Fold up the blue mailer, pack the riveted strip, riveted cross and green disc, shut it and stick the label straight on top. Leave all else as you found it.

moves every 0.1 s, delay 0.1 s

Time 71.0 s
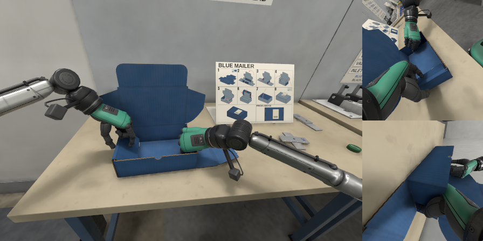C532 R512592352493564576402509484000t513539624i517551625m506545562r490543556l478542551e607566275 L457584337494600499402494480020t515476625i515425626m506456575r490460566l479461560e396546263

L505519505496500517500t500494500
R502514502 L502516503497500513500t500495500
R502513502 L500511501498500508500t500499500i500502500
R502511502 L499506501499499505500t501492497i501510498m500500499r500500499l500500499
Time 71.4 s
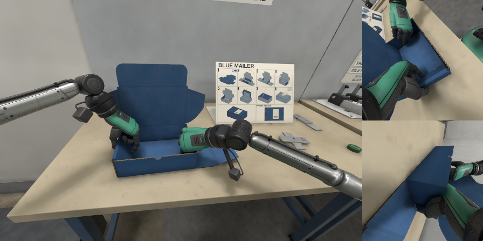C532 R512592352493564576402509484000t513540623i517551625m506545562r490543556l478542551e606566275 L458590338473596495406473481015t515471625i515425626m506456574r490460566l479461560e402544269

R501510502 L498505501499499504500t501491497i501511498m500500497r500500498l500500498
R501508503 L498505501499500504500t501489497i501512498r500500497l501500497
R501507503 L497504501499500505500t501489497m500500497
R501506503 L497505501498500506500t501488497i502512498m500500497r500499498l500499498
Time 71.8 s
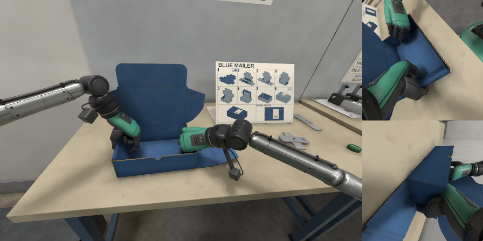C533 R512592352493564577402509484000t513540623i517551625m506545562r490543556l478542551e606566275 L457591338468595494407467481011t515469624i515428625m506456572r490460564l479461557e403543270

L497506501498500507500i502514497r500499498e506494504
L497507501498499507500t501487496i502516497m500500498r500499498l500499499
L497507501498499507500
L497508501497500508500t501485496i502517497m500500499l501500499
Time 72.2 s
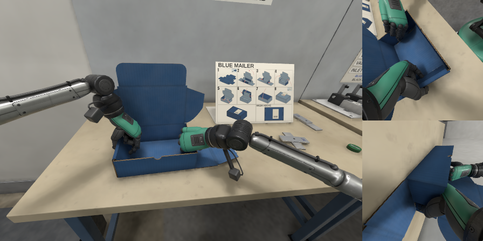C532 R512592352493563577402509484000t513540623i517551625m506545562r490543556l478542551e606566275 L457591338462592493410461481010t515467623i515428625m506456569r490459561l478460556e405541271

L497509501497500509500t501485495i502518496m500500499r500500499
L497510501497500510500
L498510500497500511500t501485495i503516496m500500499r500500499l500500499
L500508501498500508500t501485495m500500499r500500499
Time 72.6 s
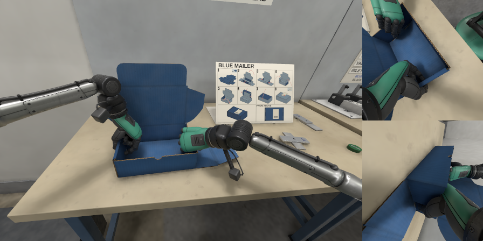C532 R512592353493563577402509484000t513540623i517551625m506545562r490543556l478542551e607566275 L455592338453588491414453482000t516462622i516438623m506456567r490458560l479460555e408540273

Lt501485495i502512497l500499499
Lt501484495i502514496m500500499
Lt501483494i502515495m500500499r500500499l500499499
L501506501498500504500i502516495r500500498
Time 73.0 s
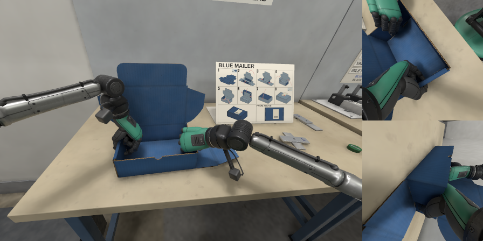C532 R512592353493563577402509484000t513540623i517551625m506545562r490543556l478542551e607566275 L455592338451587491415450482000t516462621i517437623m506456566r490458560l479459554e409539274

Lt501482493i502517494m500500499l500500499
hold
Lt501486495i502514495r500500499
L502505501499499501500t500495499i500505499r500500501
L503504501500499498500t500501500i500499500
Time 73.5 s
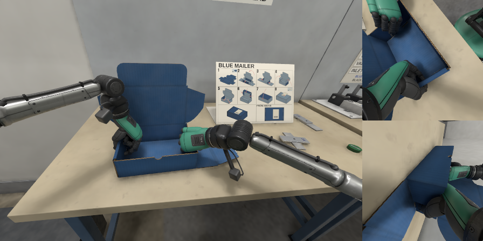C532 R512592353493563577402509484000t513540623i517551625m506545562r490543556l478542551e607566275 L455592338451587491415451483000t516461621i516437623m506456565r490458558l478459553e409540274

L503502501500500496500t500501500m500500501r500500501
L503499501501500494500t500501500i500497501
R502506503 L503495501501500493500
R502505503 L502490501501500492500i500499500
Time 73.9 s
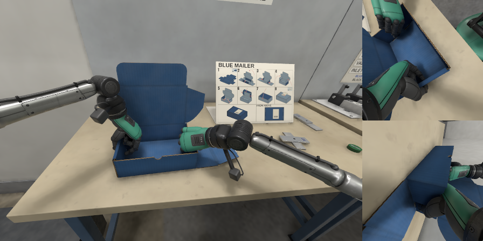C533 R512592352493563577402509484000t513540623i517551625m506545562r490543556l478542551e607566274 L456592338458590492412457482004t516465622i516436623m506456566r490458559l478459553e407541272

R501504503 L500486501502500490500i500501499
R501503502 L499484501503500487500t500497499i500503500
R500502502 L495484500504500480500t501495498i500502500r500501499e479505483
R500501501 L493485499505500474500t501492497
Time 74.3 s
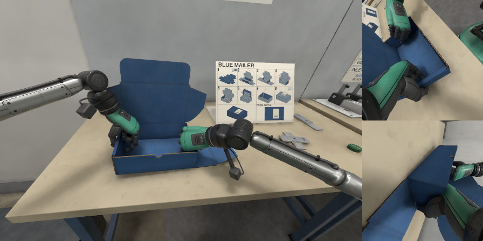C533 R512592352492563577402509483000t514540623i517551625m506545562r490543556l478542551e607566274 L457587338470595494407470481008t516470623i516436623m506456566r490457560l478459553e403542269

L491490498507499468500t501490497
R500501500t503532483 L492499498507499468500t500494498
L493504499505499475500t500495499l500500501
L496505500503500484500
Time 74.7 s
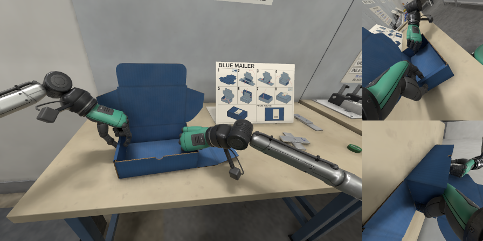C533 R512592353492563578402509483000t517540624i517551625m506545562r490543556l478542551e607566274 L456584337509600502402510480001t517463621i516437623m506456566r490458559l478459553e393549259

L499504500501500492500t500499500
Rt501532483 Lt500501500
hold
L501501500500500500500t500502501
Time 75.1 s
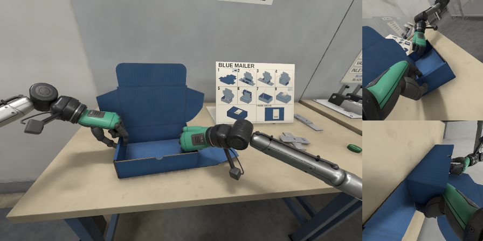C533 R512592353492563578402509483000t516540624i517551625m506545562r490543556l478542551e607566274 L455585338524597505405524480000t517461620i516437623m506456566r490458559l478459554e391554256

hold
Lt499504504i499498502m500501508r500501508l501502506
Rt500532483
Lt499502502
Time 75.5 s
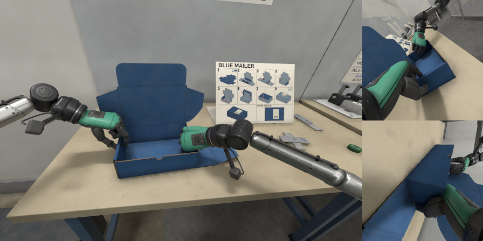C533 R512592353492563578402509483000t516540624i517551625m506545562r490543556l478542551e607566274 L455585338524597505405524481003t516465623i516436625m507457570r490459562l479460556e391554256

Lt499497500i500503500
Lt499495500i500505500
hold
Lt500497500i500504500
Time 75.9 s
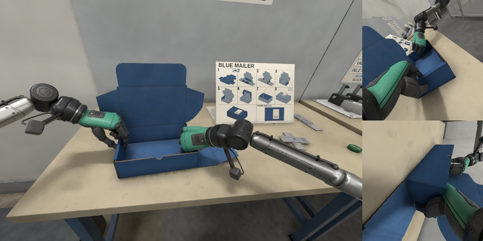C533 R512592353492563578402509483000t516540624i517551625m506545562r490543556l478542551e607566274 L455585337524597505405524480001t515463624i516438625m507457574r490459566l479461560e391554256

Lt500502500i500505500
Rt499532484i506469481 Lt500498499i500502499
Lt501492497i501507497m500500499r500500498l500500499
Lt502486495i502511495m500500497r500500497l500500497
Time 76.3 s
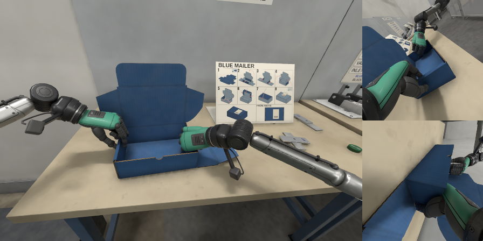C533 R512592353492563578402509483000t516539624i517551625m506545562r490543556l478542551e607566274 L456585338524597505405524480000t515463624i516440626m507457574r490459566l479461560e391554256

Lt501485495i502513496l501500497
Lm500500497r500500497
L500500500i502512496m500500497r500500497l501499497
L500501500m500500497
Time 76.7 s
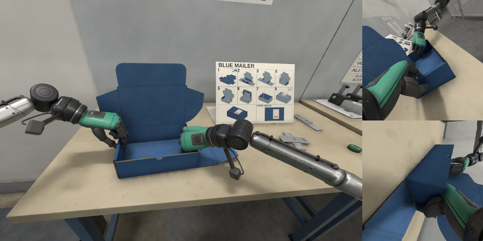C533 R512592353492563578402509483000t516539624i517551625m506545562r490543556l478542551e607566274 L455585337524597505405524480000t515461624i516441625m507457571r490459563l479461557e391554256

L500502500m500500497r500500497
Rt498532483 L500503500m500500497r500500497l500500498
L500504500
L500506500m500500497r499499497l500500498
L500509500
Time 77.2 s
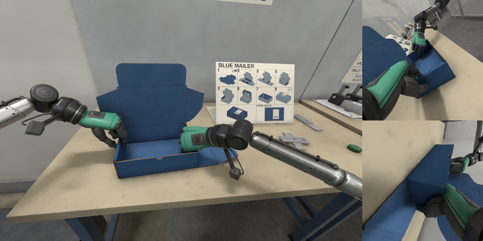C533 R512592353492563578402509483000t515539624i517551625m506545562r490543556l478542551e607566274 L455585338524597505405525480000t515461624i516441625m507456567r491460559l479460553e391554256

L500511500m500500497l500499499
L501513501
L501514501t501490496i502514495m500499498r500499499l500499499
L502516501t501489496l500499499
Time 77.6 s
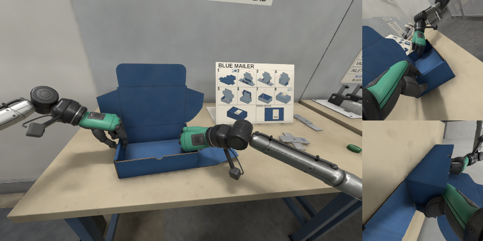C532 R512592353492563578402509483000t515539624i517551625m506545562r490543556l478542551e607566275 L455586338524597506405525480000t515459623i516440625m507456564r490459557l479459552e390555256

L502517500
L501519500
L501520500
L501521500
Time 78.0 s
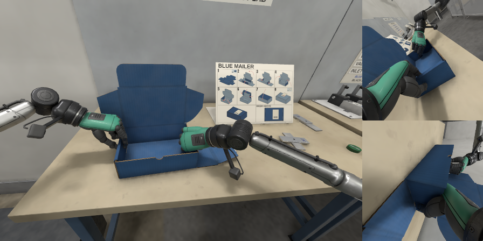C532 R512592354492563578402509483000t515539624i517551625m506545562r490543556l478542551e606566275 L455587338525597507405526480000t515459623i516440625m507455563r490458556l478458551e390555256

Le500503500
Rt497532483 L501521501
hold
hold
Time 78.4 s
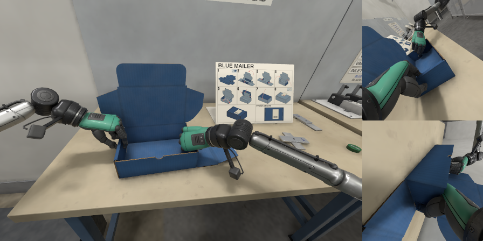C532 R512592353492563578402509483000t515539624i517551625m506545562r490543556l478542551e606566275 L455587338525597507405526481000t515459623i516440625m507455563r490458556l478458551e390554256

L501511500t501492498i502510497r500499499
L501503500t500497499i500504499m500500501r500499500
L501502500t500501500i500499500m500499500r500501500
L501502500t500501500m500499500r500501500
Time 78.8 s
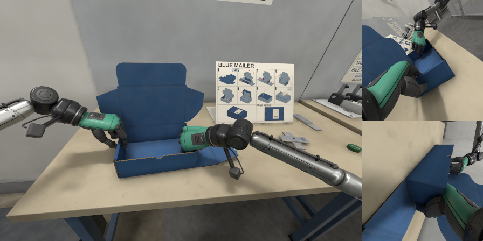C533 R512591353492563577402509483000t515540624i517551625m506545562r490543556l478542551e607566274 L455586338524597506405525480000t515459623i516440625m507455563r490457556l478458551e390554256

L501499500500500501500t500502500i500498500
L502494501499500503500t501502500i500498500
L503485501498500508500t500507500i499494500m500501501r500500502l500501501
L506476501497499513500t500516500i499489500m500501504r500501504
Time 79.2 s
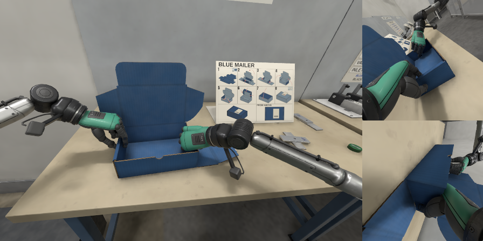C533 R512591353492563578402509483000t515540624i517551625m506545562r490543556l478542551e607566274 L455585337522597505405523480002t515463623i516438625m507454563r490458556l478458551e391553256

L513470501495491517500t500520500i500488500m499502507l501502505e509469514
L522471502494481518500t500514501i500492500m499501504r500501506l501501504e512465515
L535481504495476515500t500506501m499501507l501502504e516471516
L545495504496476509500r500500504l500501504e520481518
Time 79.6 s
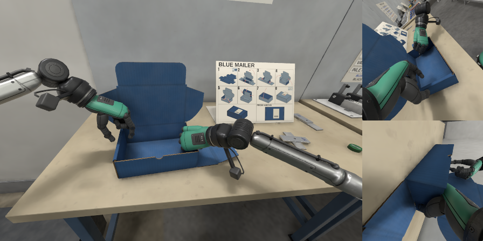C533 R512591353492563578402509483000t515540624i517551625m506545562r490543556l478542551e607566274 L459575338501600500405501468025t515481624i515426625m506456569r490460561l479460555e394542261

L545513503497478505500r500500502l500500504e519491516
Rt496532483 L537524502498482504500m500500502r500500502
L525534500498486503500
L516539499498491502500r500500501
